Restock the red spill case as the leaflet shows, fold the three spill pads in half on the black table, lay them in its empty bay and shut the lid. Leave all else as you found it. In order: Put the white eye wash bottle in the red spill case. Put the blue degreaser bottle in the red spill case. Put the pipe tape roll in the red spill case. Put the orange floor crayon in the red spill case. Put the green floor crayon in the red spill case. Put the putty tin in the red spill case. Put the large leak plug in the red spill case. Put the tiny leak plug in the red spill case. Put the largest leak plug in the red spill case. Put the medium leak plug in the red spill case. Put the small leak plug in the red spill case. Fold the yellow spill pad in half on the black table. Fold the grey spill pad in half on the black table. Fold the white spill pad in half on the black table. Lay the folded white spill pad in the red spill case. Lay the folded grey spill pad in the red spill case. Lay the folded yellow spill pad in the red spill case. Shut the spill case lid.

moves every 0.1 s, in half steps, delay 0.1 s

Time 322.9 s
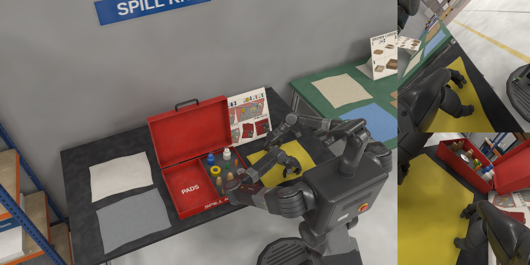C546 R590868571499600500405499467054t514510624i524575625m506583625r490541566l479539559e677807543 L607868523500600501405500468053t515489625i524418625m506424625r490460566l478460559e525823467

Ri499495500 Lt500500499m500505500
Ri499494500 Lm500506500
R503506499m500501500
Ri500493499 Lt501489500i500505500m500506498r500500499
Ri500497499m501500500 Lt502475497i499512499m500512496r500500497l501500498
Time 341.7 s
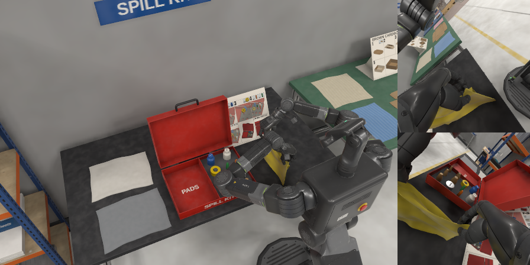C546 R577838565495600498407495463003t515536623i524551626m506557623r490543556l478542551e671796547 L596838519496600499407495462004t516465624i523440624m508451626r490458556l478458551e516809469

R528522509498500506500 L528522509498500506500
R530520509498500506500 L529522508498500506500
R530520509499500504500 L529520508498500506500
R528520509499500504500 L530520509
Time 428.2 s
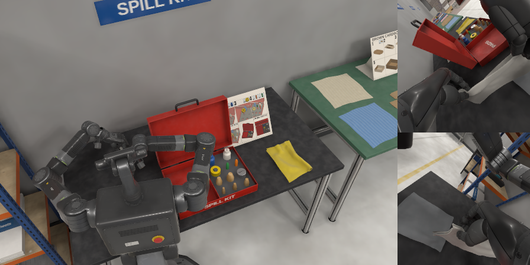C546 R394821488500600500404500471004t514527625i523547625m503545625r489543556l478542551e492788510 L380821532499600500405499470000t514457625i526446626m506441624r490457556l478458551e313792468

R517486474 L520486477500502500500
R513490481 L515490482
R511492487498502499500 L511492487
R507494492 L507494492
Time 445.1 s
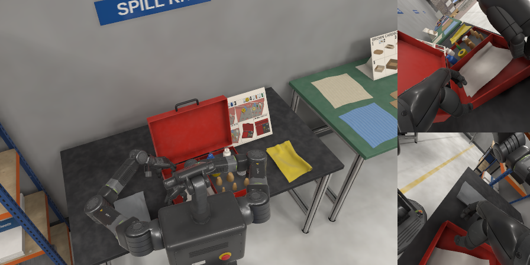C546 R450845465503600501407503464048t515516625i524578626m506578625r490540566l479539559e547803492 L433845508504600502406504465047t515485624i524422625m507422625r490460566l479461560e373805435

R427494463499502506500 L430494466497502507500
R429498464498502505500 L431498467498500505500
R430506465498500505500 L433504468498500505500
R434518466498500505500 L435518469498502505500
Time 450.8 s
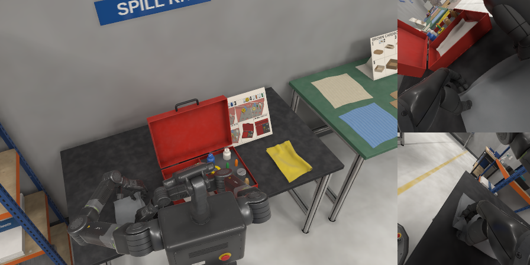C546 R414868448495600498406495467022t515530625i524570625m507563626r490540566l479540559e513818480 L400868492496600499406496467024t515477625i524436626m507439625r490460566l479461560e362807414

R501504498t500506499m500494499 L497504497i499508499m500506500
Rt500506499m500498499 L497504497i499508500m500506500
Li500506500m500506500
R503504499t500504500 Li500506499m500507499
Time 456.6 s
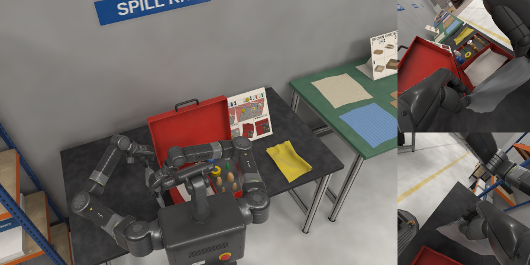C546 R441816464501600499407501463002t516544623i523564624m506558625r490543556l478542551e535784497 L424816507500600499407500462002t515471624i523453624m503454625r490457556l478458551e368791436

R547498517 L547498517503500499500
R547498517 L547498517
R546498519 L546498519
R546498519 L546498519
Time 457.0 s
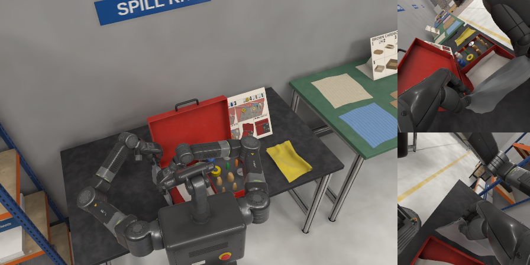C546 R449816467501600500407501463002t516544623i523564624m506558625r490543556l478542551e544784497 L432817510500600500407500462002t515471624i523453624m503454625r490457556l478458551e373791441

R546500519 L546498519
R547500517 L547498517e527492527
R547498517 L547498517
R546498519 L546498519
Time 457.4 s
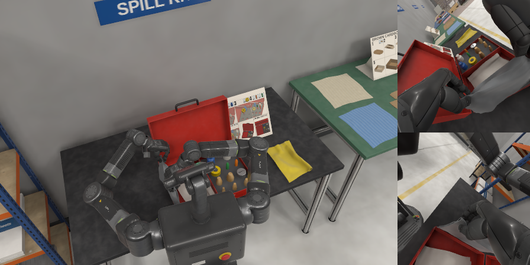C546 R457816471501600500407501463002t516544623i523564624m506558625r490543556l478542551e554785496 L441817514500600500407500462002t515471624i523453624m503454625r490457556l478458551e378790446

R546498519 L545500518
R546500519 L545500516
R545498516 L545498516
R545498516 L545498518
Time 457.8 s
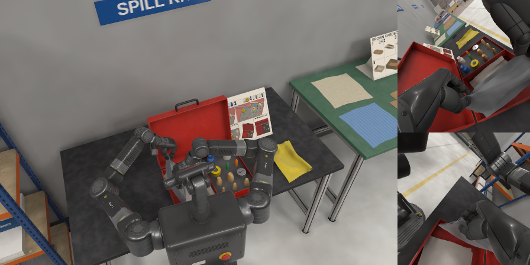C546 R467816476501600500407501463002t516544623i523564624m506558625r490543556l478542551e563786493 L450817518500600500407500462002t515471624i523453624m503454625r490457556l478458551e384790451

R545498516 L545498518
R545500518 L545498516
R545498518 L545498516
R545498518e546494481 L545498518
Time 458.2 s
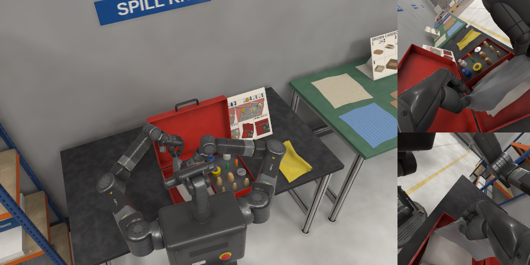C546 R476816479501600500407500463002t516544623i523564624m506558625r490543556l478542551e571786490 L459817522500600500407500462002t515471624i523453624m503454625r490457556l478458551e391789456

R545498518 L545498518
R543500517 L543498517
R543500517 L543500517
R543498517 L543500517
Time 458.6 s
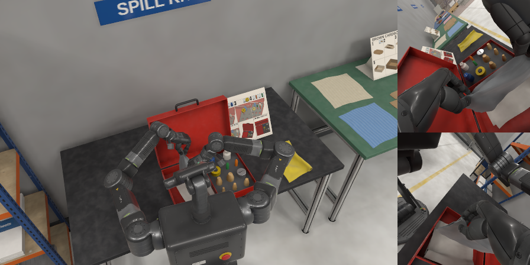C546 R483816483501600500407500463002t516544623i523564624m506558625r490543556l478542551e579785486 L466817526500600500407500462002t515471624i523453624m503454625r490457556l478458551e399788460

R537496515 L539498515
R532498512 L532496512e531486514
R523500508 L523496508
R515498505 L514498504
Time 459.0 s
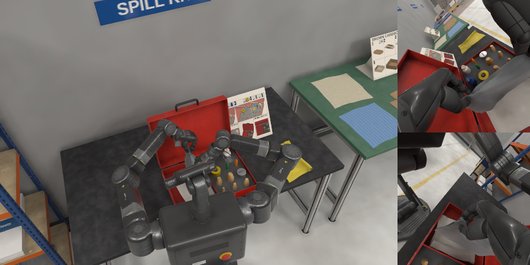C546 R490816486501600499407500463002t516544623i523564624m506558625r490543556l478542551e585785483 L474817529500600500407500462002t515471624i523453624m503454625r490457556l478458551e405786463

R508498501 L506500501
hold
hold
hold
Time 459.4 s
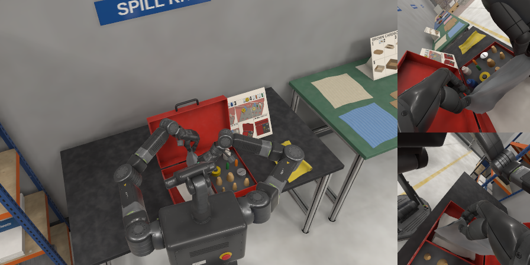C546 R492816487501600499407501463002t516544623i523564624m506558625r490543556l478542551e586785482 L475817530500600500407500462002t515471624i523453624m503454625r490457556l478458551e406786463

hold
hold
R495498496 L495498496
hold
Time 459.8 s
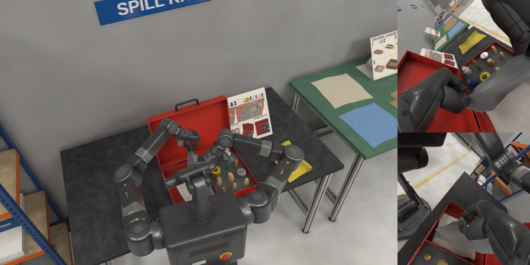C546 R492816487501600499407501463002t516544623i523564624m506558625r490543556l478542551e586785482 L475817530500600500407500462002t515471624i523453624m503454625r490457556l478458551e406786463

R495498496
hold
hold
hold
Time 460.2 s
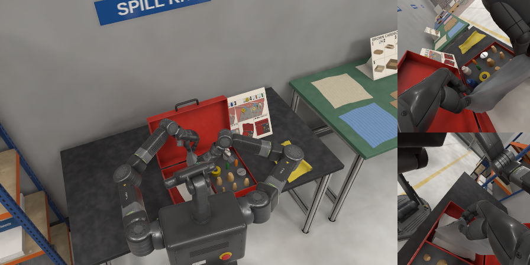C546 R492816487501600500407501463002t516544623i523564624m506558625r490543556l478542551e585785483 L475817530500600500407500462002t515471624i523453624m503454625r490457556l478458551e405786463

hold
hold
hold
hold
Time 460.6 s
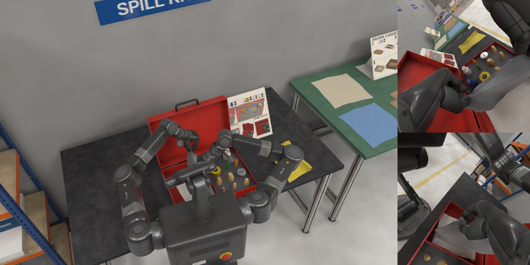C546 R492816487501600500407501463002t516544623i523564624m506558625r490543556l478542551e585785483 L475817530500600500407500462002t515471624i523453624m503454625r490457556l478458551e405786463

hold
hold
hold
hold
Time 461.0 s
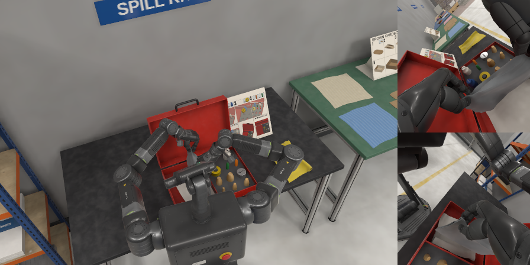C546 R492816487501600500407501463002t516544623i523564624m506558625r490543556l478542551e585785483 L475817530500600500407500462002t515471624i523453624m503454625r490457556l478458551e405786463

hold
hold
hold
hold
hold
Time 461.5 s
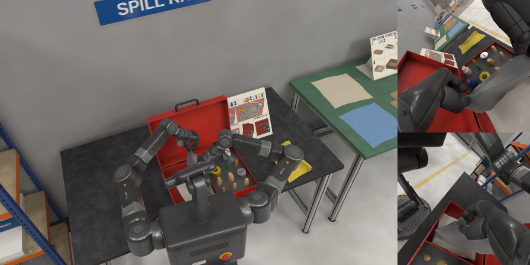C546 R492816487501600500407501463002t516544623i523564624m506558625r490543556l478542551e585785483 L475817530500600500407500462002t515471624i523453624m503454625r490457556l478458551e405786463

hold
hold
R500498500 L501500498
R503500503502500501500 L505502502
R507504508 L511504505
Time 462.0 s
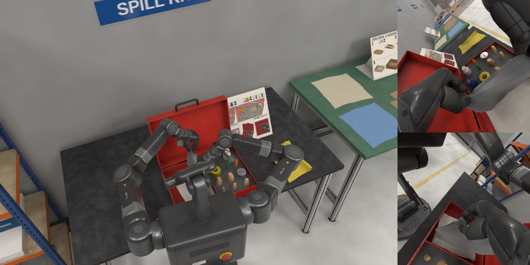C546 R492817487501600500407501463002t516544623i523564624m506558625r490543556l478542551e586785482 L475818530500600500407500462002t515471624i523453624m503454625r490457556l478458551e406787463

R511508509 L515506507
R517510512 L518510508499500502500
R518510514 L523514512
R518512514 L525514513
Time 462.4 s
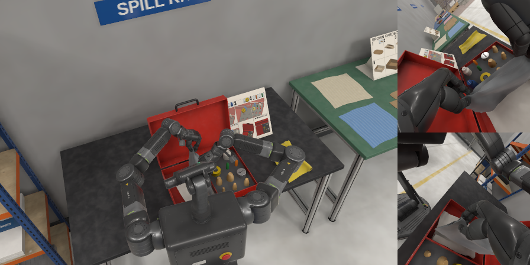C546 R494818489500600500407500463002t516544623i523564624m506558625r490543556l478542551e588786481 L478820532500600500407500462002t515471624i523453624m503454625r490457556l478458551e411787465

R514516513 L525514513
R510522507500498500500 L522516510
R504526502 L520518509
R500528500 L513524506
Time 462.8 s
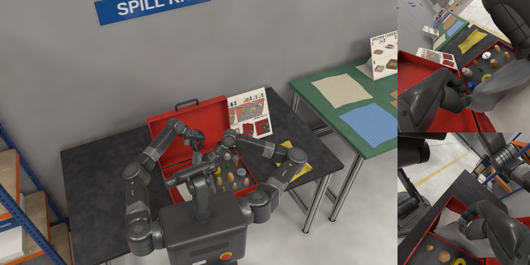C546 R497823492500600500408500462002t516544623i523564624m506558625r490543556l478542551e589788479 L483823535499600500407499463002t515471624i523453624m503454625r490457556l478458551e417787466

R498530499 L505528502
R499530497 L501532498e500508500
R497530497e504508495 L499532497e497502501
R495526496 L499532497e498504499
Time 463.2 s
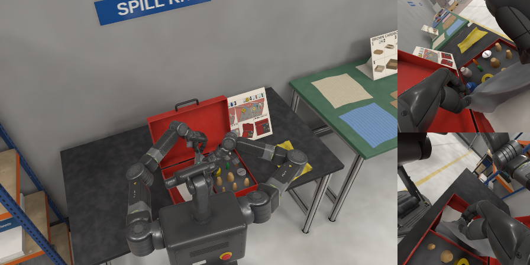C546 R497828492500600500408500462002t516544623i523564624m506558625r490543556l478542551e590790479 L484829536499600500407499462002t515471624i523453624m503454625r490457556l478458551e417789466

R489522495 L499530497e503510499
R483520490 L497530497
R474514489 L494526495
R473510488502500501500 L482520492
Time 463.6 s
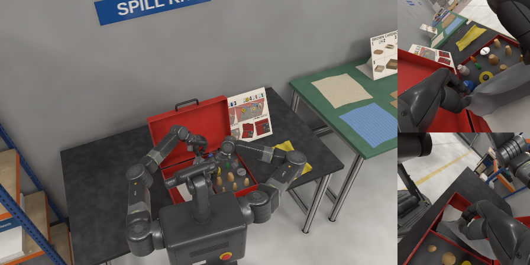C546 R495833491500600500407500462002t516544623i523564624m506558625r490543556l478542551e588792479 L484836536499600500407499462002t515471624i523453624m503454625r490457556l478458551e417791465

R471510487 L474512489
R471510487 L467506485
R471512487 L468504483
R473514486 L465504484
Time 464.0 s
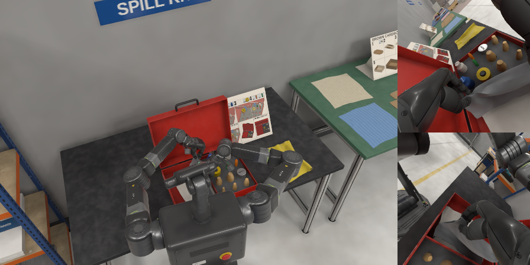C546 R489836489500600501408500462002t516544623i523564624m506558625r490543556l478542551e584794482 L479838533499600500407499462002t515471624i523453624m503454625r490457556l478458551e411794464

R477518488501500498500 L467506485
R479520488 L469508486
R480522491 L471512487
R480524491501500498500 L473516488499500497500
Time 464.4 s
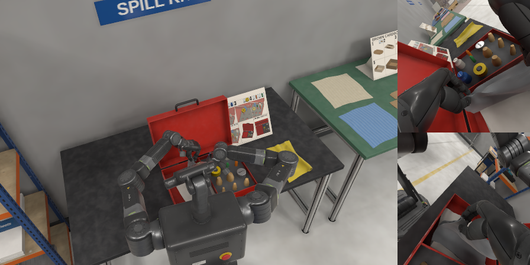C546 R485840487501600501408501462002t516544623i523564624m506558625r490543556l478542551e581796483 L473840531499600500407499462002t515471624i523453624m503454625r490457556l478458551e406796461

R481522489 L474520489
R479522488 L474522489501500498500
R479522488501500498500 L475522487501500498500
R478524490 L475522487502500496500
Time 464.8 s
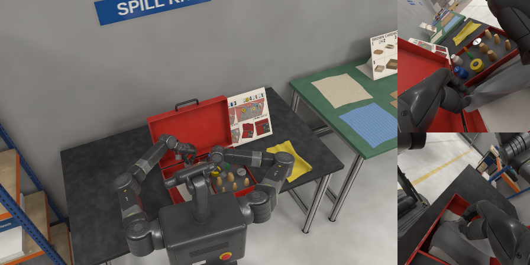C546 R482845486502600501408502462002t516544623i523564624m506558625r490543556l478542551e578799484 L469845529501600500407501462002t515471624i523453624m503454625r490457556l478458551e401799459

R479522488501500498500 L475522487
R479522488503500499500 L474524489
R481522489 L476522489501500498500
R481522489501500498500 L477524488
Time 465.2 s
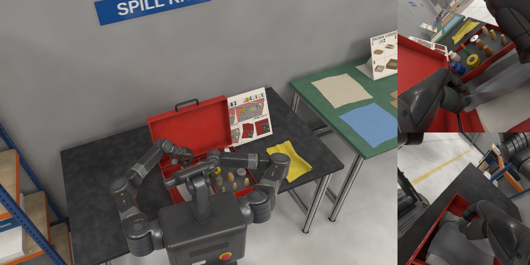C546 R478849484503600502408503462002t516544623i523564624m506558625r490543556l478542551e574801485 L464849527502600500407502462002t515471624i523453624m503454625r490457556l478458551e398802456

R480522491501502498500 L476522489501500498500
R478522490e479506508 L476522489501500498500
R481524489501500498500e477506507 L474522489502500496500
R481524489502500496500 L475524487
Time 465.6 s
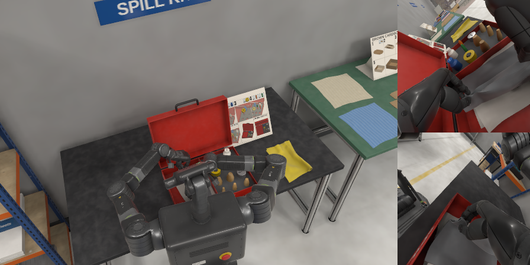C546 R475853483504600502407504463002t516544623i523564624m506558625r490543556l478542551e570803486 L460853526504600501407504462002t515471624i523453624m503454625r490457556l478458551e394806453

R481522489 L477522488
R481522489 L477524488501500498500
R481522489501500498500 L476522489
R482520492 L479520488501500498500
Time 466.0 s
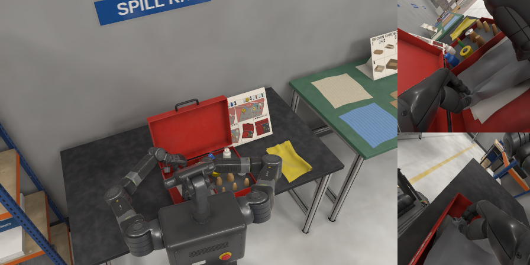C546 R471858481505600503407506463002t516544623i523564624m506558625r490543556l478542551e566806487 L456858524505600502407505462002t515471624i523453624m503454625r490457556l478458551e391809449

R485516493 L482516492501500498500
R490512493 L488512492
R494508495 L492508494
R495504496 L495502496
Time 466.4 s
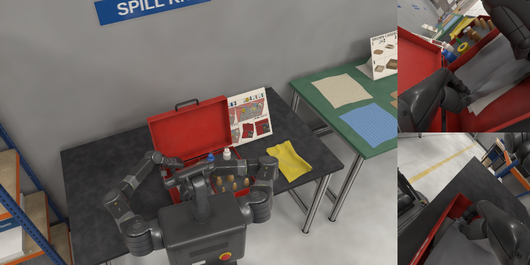C546 R468862480506600503408507462002t516544623i523564624m506558625r490543556l478542551e564807487 L453862522506600502408506462002t515471624i523453624m503454625r490457556l478458551e390810447

hold
hold
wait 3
R503498499 L503498499
hold
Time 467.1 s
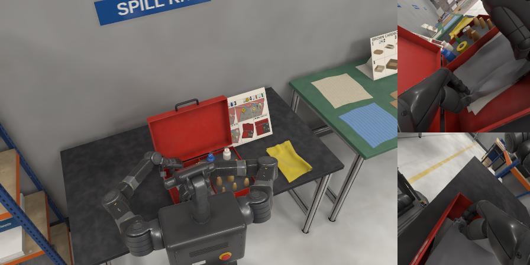C546 R468862480506600503408507463002t516544623i523564624m506558625r490543556l478542551e563808487 L453862522506600502408506462002t515471624i523453624m503454625r490457556l478458551e390810447

hold
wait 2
Rt501507497i500498500m500495498r500499502l500499501 Lt502485496i499502498m503502497r500501502l500501501
Rt500495500i501499501m500501500r500498505l501497503 Lt501493498i501491501m503492499r500504504l501502503
Rt499488501m500505500r500496507l501498507 Lt500498500i501485501m503484500r500502508l501502507
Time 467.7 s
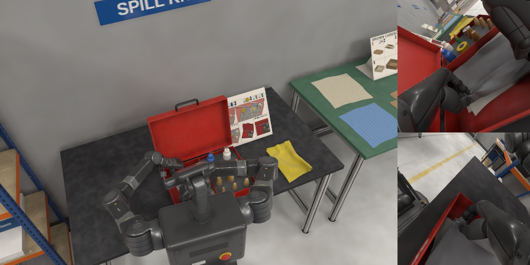C546 R468862480506600503408507462003t516543623i523564624m506558625r490542558l478540552e564808487 L453862522506600502408506462004t515470624i523451625m505451625r490458558l478459552e390810447

Rt499487501i501500501m500506500r500498508 Li501484500m502484500r500501507l500501504
Rl500500505 Lt500502501i500487500m501488501r500500505l500501503
Rl500500502 Li500495500m500496501l500500502
Rt500499500l500500501 Lr500500502
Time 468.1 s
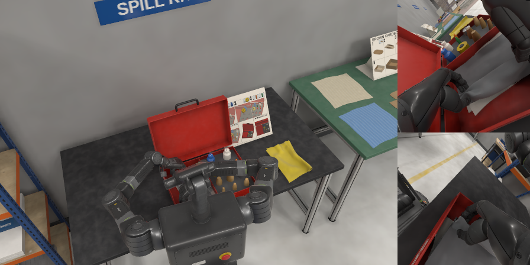C546 R468862480506600503408507463018t515530624i524564625m506563625r490540565l479539559e564808487 L453862522506600502408506462019t515470624i524435625m506435625r490460565l478461557e390810447

Rr500500501l500500501 Li500502500
Li500501500l500500501
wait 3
L498498499
R499498497499500502500 L496498498499500502500
R497498497498500505500 L494500495498500505500
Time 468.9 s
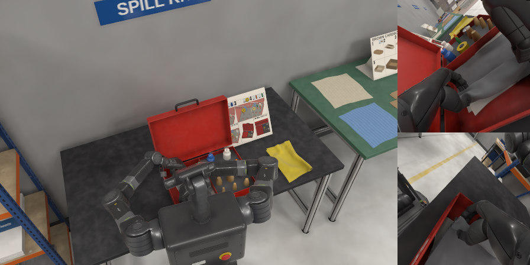C546 R468862480506600503408507462019t515530624i524564625m506564625r490540566l478539560e564808487 L453862522506600502408506462018t515470625i524437625m506436626r490460566l478461559e390810447

R495500496497500507500 L492500494499500508500
R495500496497500512500 L488500492498500510500
R494500495497500512500 L486500492497500512500
R494500495496500514500 L484500491495500511500
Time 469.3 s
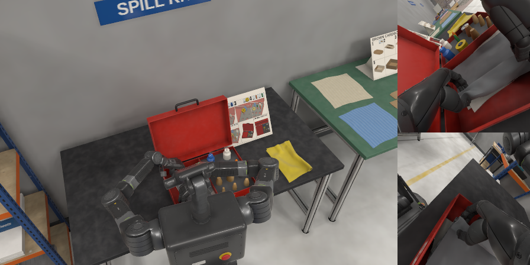C546 R467862479499600500407500462019t515530624i524564625m506564625r490540566l478539560e565809485 L450863521500600500407500462018t515470625i524437625m506436626r490460566l478461559e389809448

R493500497494500513500 L486500492495500511500
R493500497494500513500 L485500493495500511500
R494500495494500513500 L486498492496500514500
R492500494494500513500 L486494492496500514500
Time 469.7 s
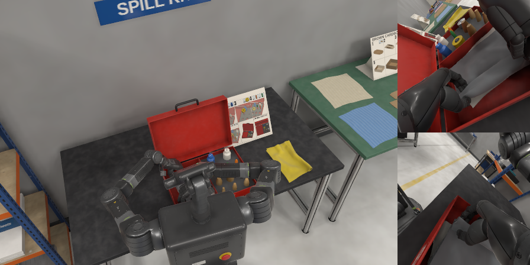C546 R465862478492600497408492462019t515530624i524564625m506564625r490540566l478539560e567812483 L447863520493600497408493463018t515470625i524437625m506436626r490460566l478461559e389807449

R494498495496500514500 L487488490496500514500m500501499
R492492494496500514500 L488484492495500511500
R492486494496500514500 L491484491495500511500
R490482493494500513500 L494480493
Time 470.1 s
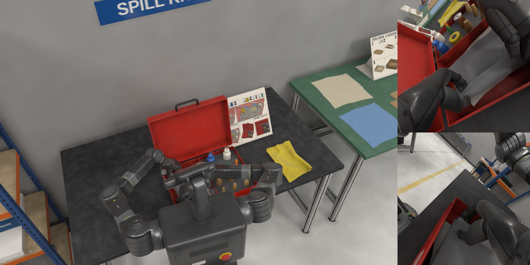C546 R464862478483598494409482463019t515530624i524564625m506564625r490540566l478539560e569814482 L445861519485599494409484463018t515470625i524437625m506437625r490460566l478461559e389804450

R492478494494500513500 L497476492498500504500
R494474495 L499472493500500500500
R497472492 L503470493502500496500
R500468491502500496500 L506468492502500495500
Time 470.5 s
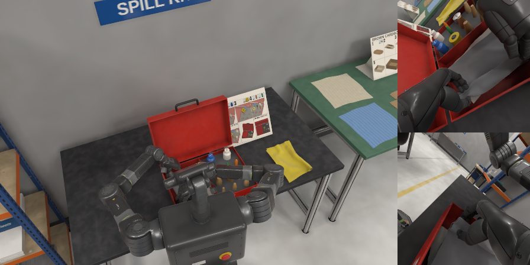C546 R462858477477597491410475464019t515530624i524564625m506564625r490540566l478539560e570814481 L444857517483598493409482463018t515470625i524437625m506437625r490460566l478461559e387802450

R501466492503500493500 L505468494503500493500
R503464493505500489500 L507468494503500493500
R505466494505500489500 L507468494503500493500
R503468493504500491500 L507472494e492488499
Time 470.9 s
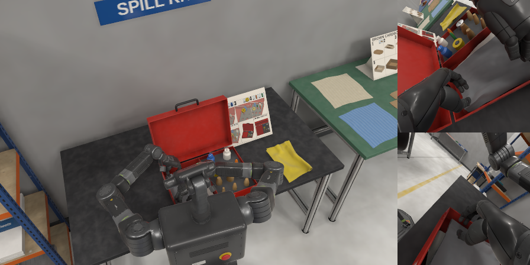C546 R463851476483598493409481463019t515530624i524564625m506564625r490540566l478539560e569810484 L446850517488599496408487463018t515470625i524437625m506437625r490460566l478461559e385801449

R503474493503500493500 L502476495502500496500e492488499
R502480495501500492500 L502482495502500496500
R504484495 L502486495
R502490496
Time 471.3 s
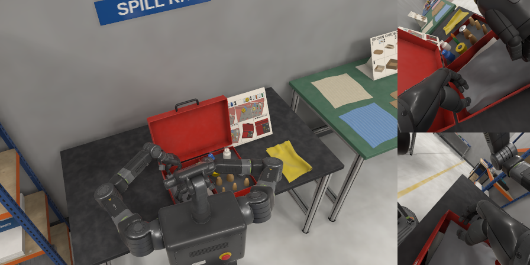C546 R463847475487599495408486463019t515530624i524564625m506564625r490540566l478539560e568807486 L446847516490599497408489462018t515470625i524437625m506437625r490460566l478461559e384799448

hold
hold
R494492495501500498500t500496500i500503500m500504500 L496492494501500498500t500503500i500497500m500496501
R487486490502500496500t500491500i500509500m500509500 L490484489502500496500t500508500i500492500m500491501
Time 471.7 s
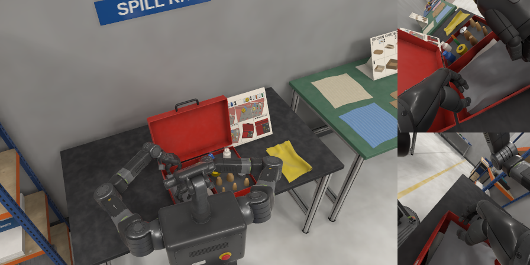C546 R463846475488599495408487463020t515530624i524564625m506564625r490540566l478539560e567806486 L447846516490599497408490462019t515470625i524436625m506437625r490460566l478461559e383799448

R478476486503500493500i500508500 L480476482501500494500t500508500i500492500m500491500
R473472481504500491500e461476524 L475470478501500494500i500494500
R470466480504500491500 L472466474501500492500
R470466480504500491500 L472466474503500493500
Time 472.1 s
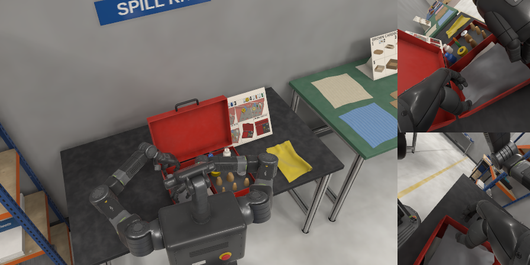C546 R459842472493600497408492463036t515521624i524572625m506572625r490540566l478539560e561803490 L443841512495600498408494462035t515478625i524428625m506428625r490460566l478461559e378798444

R470466480504500491500 L472466474503500493500
R470468480504500491500 L476468476503502493500
R474472484503500493500 L479472479
R483480488502500495500 L485480485500500496500
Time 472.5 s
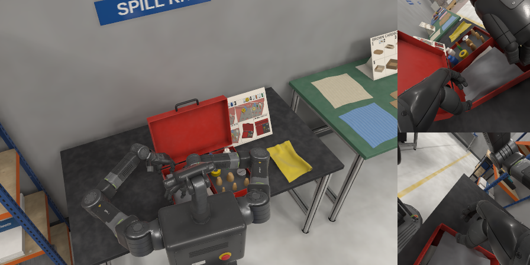C546 R453835468499600500407499462036t515521624i524572625m506572625r490540566l478539560e551799493 L437835508499600500407499463035t515478625i524428625m506428625r490460566l478461559e373797438

R492488494 L493488490
L500494496
hold
hold
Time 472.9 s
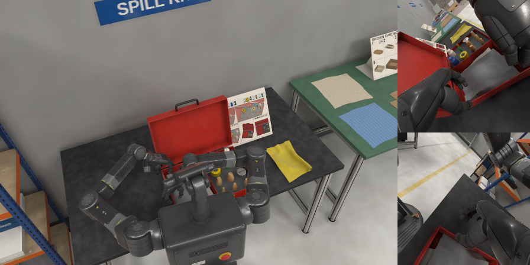C546 R452835468500600500407500462036t515521624i524572625m506572625r490540566l478539560e549798494 L437835507500600500407500463035t515478625i524428625m506428625r490460566l478461559e371797437

hold
hold
B500497500
B501491500
B502484500
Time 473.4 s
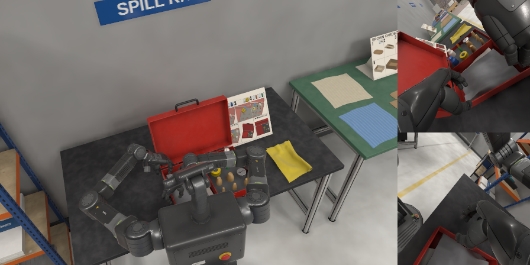C546 R453835468500600500407500462036t515521624i524572625m506572625r490540566l478539560e550798494 L437835507501600500407500462035t515478625i524428625m506428625r490460566l478461559e373797438

B502477500
B502471500
B503465501
B504459501
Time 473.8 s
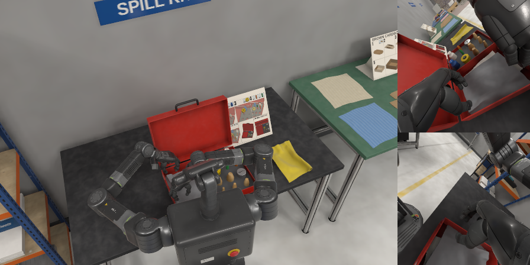C546 R466835473500600500407500462036t515521624i524572625m506572625r490540566l478539560e562798498 L451834512500600500407500462035t515478625i524428625m506428625r490460566l478461559e384797442

B504453500
B505449500
B505444500
B506439501
